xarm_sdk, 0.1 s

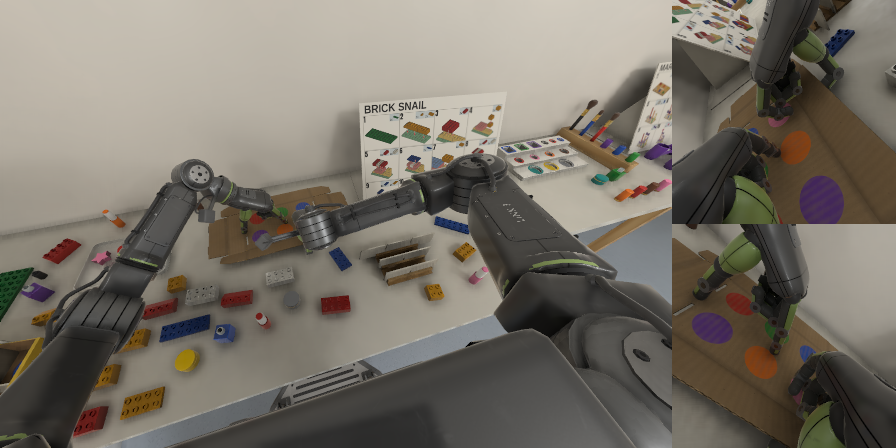R 465 -29 3, 8 1 -100, 100 6 8, 29, tips 16 17 107, 16 77 108, 6 44 74, -10 40 66, -22 39 60. L 535 72 12, 1 0 -100, -5 100 0, 71, tips 16 12 123, 16 -104 124, 6 -43 75, -10 -40 67, -21 -39 60. Base. Head -15 51. Camera 94 -20 519, 60 -16 -78, -26 -97 0
right.set_servo_cartesian([465.4, -28.8, 3.0, 175.3, -0.4, 93.3])
right.set_gripper_position(255)
right.move_thumb(16.4, 16.7, 106.6)
right.move_index(16.1, 77.2, 107.6)
right.move_middle(5.9, 43.8, 74.1)
right.move_ring(-9.9, 40.4, 66.3)
right.move_little(-21.6, 39.2, 59.7)
left.set_servo_cartesian([534.9, 72.0, 11.8, -179.7, 0.7, -177.1])
left.set_gripper_position(631)
left.move_thumb(16.0, 12.4, 122.8)
left.move_index(15.8, -104.2, 124.2)
left.move_middle(6.2, -43.5, 74.6)
left.move_ring(-10.2, -40.2, 66.6)
left.move_little(-21.3, -39.4, 59.6)
base.move(0.0, 0.0, 0.0)
head.move(-15.1, 51.2)

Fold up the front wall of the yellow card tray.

right.set_servo_cartesian([476.6, -28.4, 17.0, 175.2, -0.5, 93.3])
right.set_gripper_position(254)
right.move_thumb(16.3, 16.3, 106.4)
right.move_index(15.6, 77.1, 107.7)
right.move_middle(5.9, 43.8, 74.2)
right.move_ring(-9.9, 39.9, 65.6)
right.move_little(-21.2, 38.4, 59.3)
left.set_servo_cartesian([529.8, 74.1, -4.2, -181.4, -0.1, -177.9])
left.set_gripper_position(498)
left.move_thumb(16.0, 6.4, 123.8)
left.move_index(20.7, -91.5, 127.7)
left.move_middle(6.6, -43.2, 75.1)
left.move_ring(-10.2, -40.4, 66.5)
left.move_little(-21.0, -39.4, 59.7)
